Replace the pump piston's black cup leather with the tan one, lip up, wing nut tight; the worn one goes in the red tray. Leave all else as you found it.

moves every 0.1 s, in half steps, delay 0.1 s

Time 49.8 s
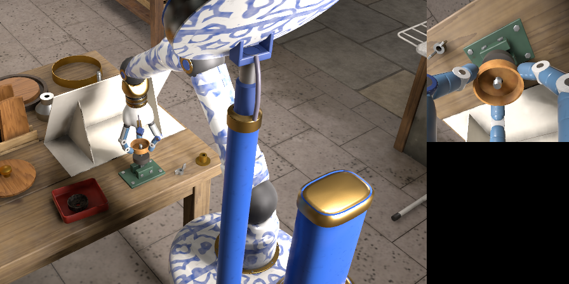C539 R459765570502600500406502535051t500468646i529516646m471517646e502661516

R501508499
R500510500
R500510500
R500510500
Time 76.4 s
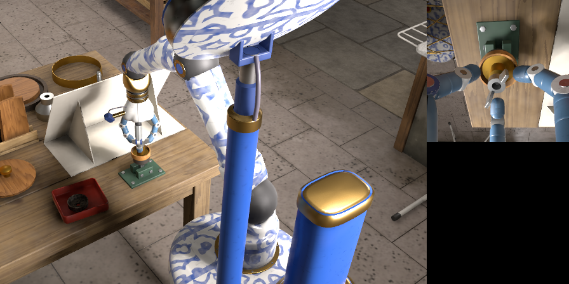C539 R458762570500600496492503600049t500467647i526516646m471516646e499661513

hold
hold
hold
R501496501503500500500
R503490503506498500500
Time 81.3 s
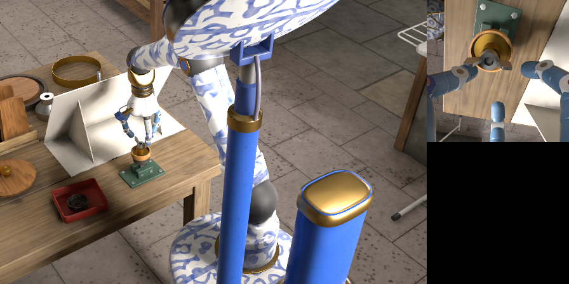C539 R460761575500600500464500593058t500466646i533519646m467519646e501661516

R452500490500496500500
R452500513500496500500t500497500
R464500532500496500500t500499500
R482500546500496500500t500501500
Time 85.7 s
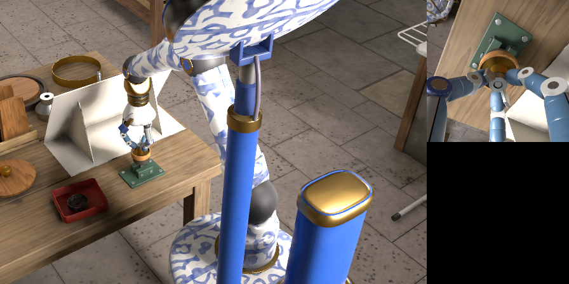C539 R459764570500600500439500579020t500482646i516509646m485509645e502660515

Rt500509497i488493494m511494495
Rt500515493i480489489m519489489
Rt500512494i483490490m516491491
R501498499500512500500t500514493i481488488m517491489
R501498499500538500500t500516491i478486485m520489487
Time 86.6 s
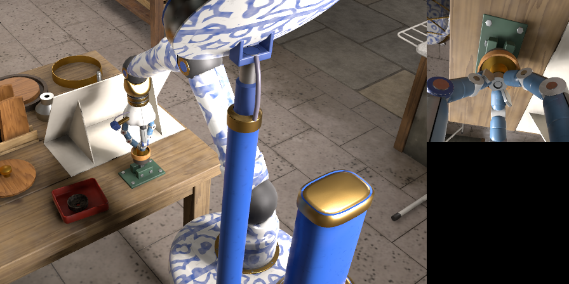C539 R459765570500600500473500596014t500484645i514508645m489508644e500660513

R499498499501562499500t500520489i473486481m520485485
R499498499501552499500t500522487i470484478m523484482
R499498499501546501500t500523486i469484477m523483481
R497498500501544501500t500522487
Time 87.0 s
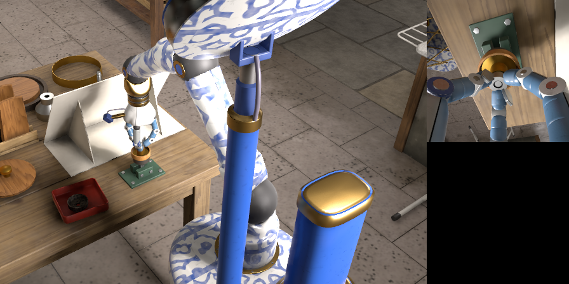C539 R459765570500600500517500598014t500485645i515507646m490508644e498661512

R496498502501542499500i468486478m520482483
R496498502501542499500t500521487i468488478m518482484
R496498502500544500500t501521488i467489478m516482485
R494498503500546500500t501520488i467490479m515482486
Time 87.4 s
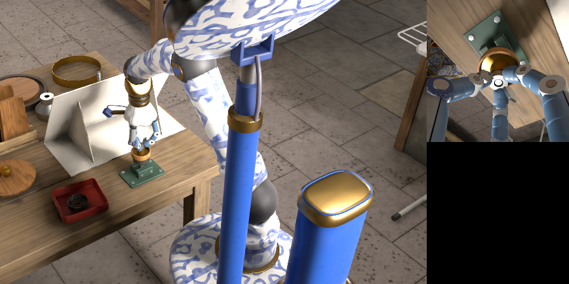C539 R460765569500600500547500588014t500484645i518504646m493509644e497661510

R493498504500546500500
R493498504501544499500t501520488i467491479m514481486
R493498504501546499500
R493498507500546500500t501520489i465492478
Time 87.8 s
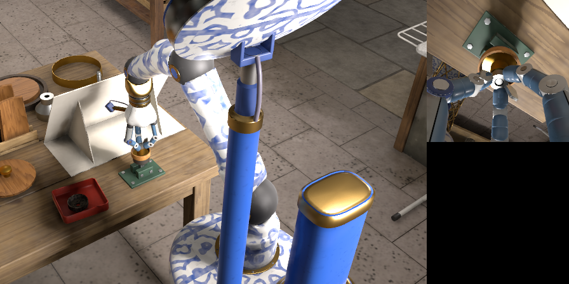C539 R460765569500600500572500569014t500485645i518505646m492507644e496661509

R495498509500546500500t501519489i464491477m516489488
R495498511500548500500i466487478m521491484
R495498511500540500500
hold
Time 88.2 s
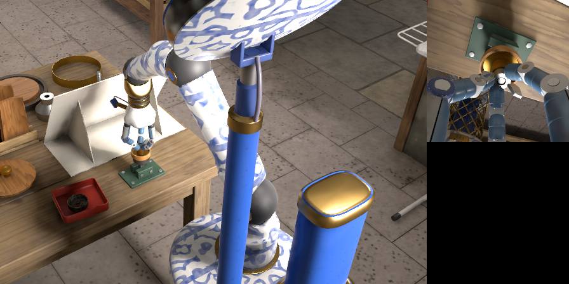C539 R459765568500600500590500544013t500487644i521505647m492503642e494661507

R495500514499510499500t500513492m518490486
hold
hold
R499502504500500500500
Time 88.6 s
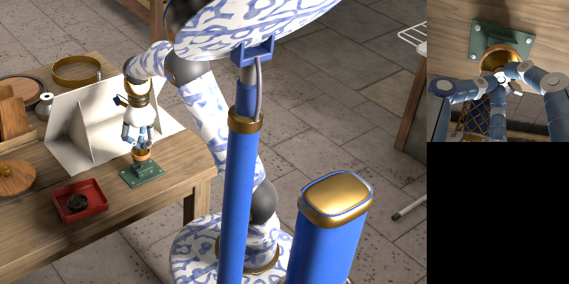C539 R460764568500600499594500535010t500491642i522503647m495503641e493661507

hold
R499502504
hold
R500500500500500500500
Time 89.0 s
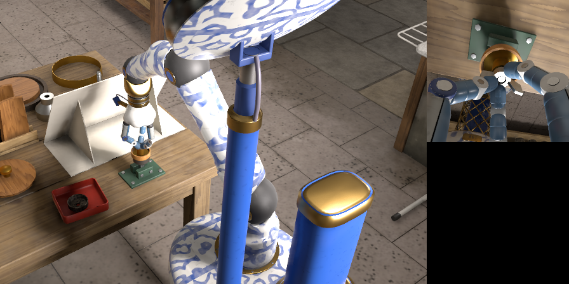C539 R460764568500600499593500536009t500491642i522503647m495503641e494661507

hold
hold
hold
R499502507503488500500t500512493i466488479m515491489
R498502514503472500500t500501498i476493487m505497496
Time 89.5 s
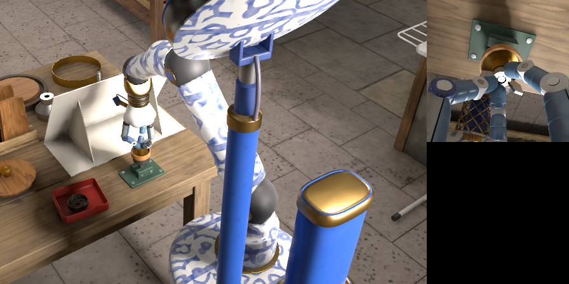C539 R460764568500600499593500536009t500491642i522503647m495503641e494661507

R496502513501462501500t500480504i499506497m484509504
R496504510500460500500t500471505i517516500m470519506
R496502507501466501500t500463505i522517500m467522506
R495498506501474501500t500467503i520516501
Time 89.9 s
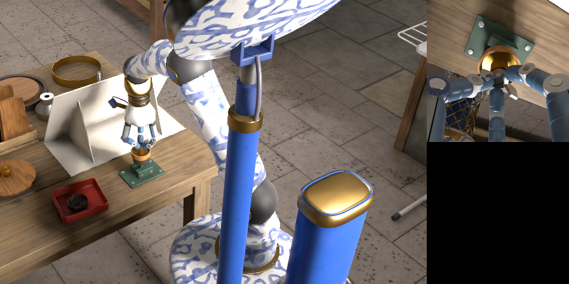C539 R460764569501600499581500558026t500480644i522509645m483509644e495661508

R499482501500484500500t500482500i509508500m489506500
R501464499t500497500i502503500
R503444497t500504500
R504432496501500501500t500505500
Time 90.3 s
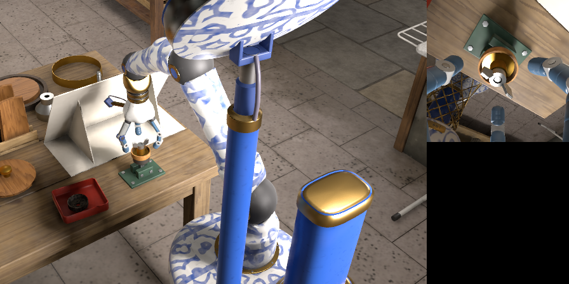C539 R459760569500600500573500568080t500449647i540523647m460523647e496660508

R511434488510500510500t500503500m501500500
R518442481522500518500
R525448471529500525500
R529452467532500527500
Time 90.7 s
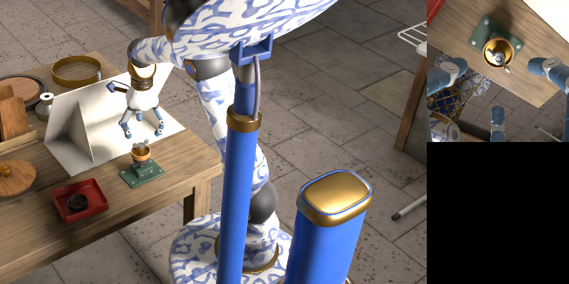C539 R461747567493599509573499568076t500454647i540523647m460523647e507653499

R530454465533500529500
R529454464533500529500
R526458467531500526500
R522466474526500522500
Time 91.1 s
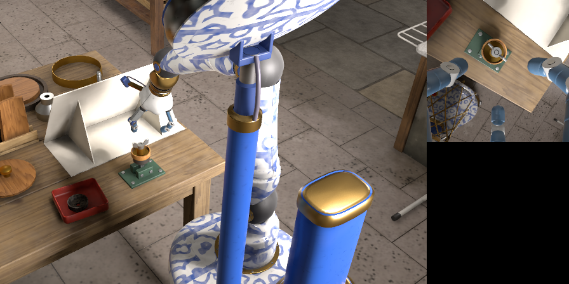C539 R467736560472590533574498568076t500454647i540523647m461523647e533646484

R515476481520500516500
R509484487513500509500
R504492493507500504500
R501498499501500501500
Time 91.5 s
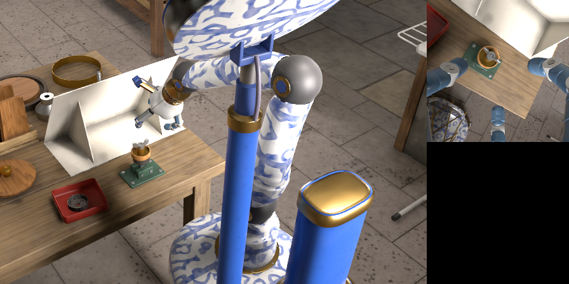C539 R470730556461579547574496567076t500454647i540523647m461523647e547647474

hold
hold
hold
hold
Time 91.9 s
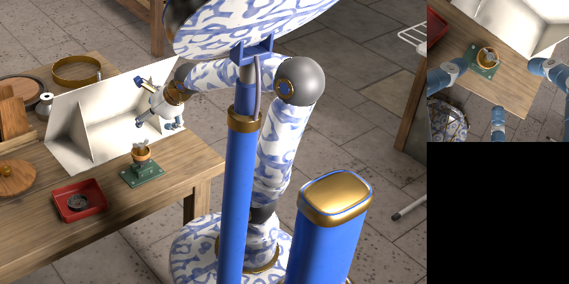C539 R470729556461579548574496567076t500454647i540523647m461523647e548647474

hold
hold
hold
hold
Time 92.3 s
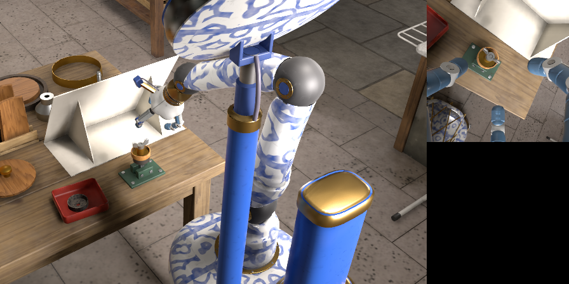C539 R470729556461579548574496567076t500454647i540523647m461523647e548647474

hold
hold
hold
hold
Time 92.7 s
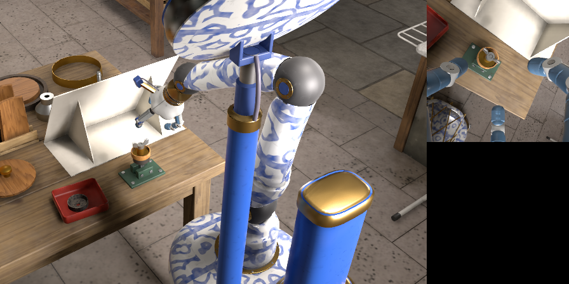C539 R470729556461579548574496567076t500454647i540523647m461523647e548647474

done
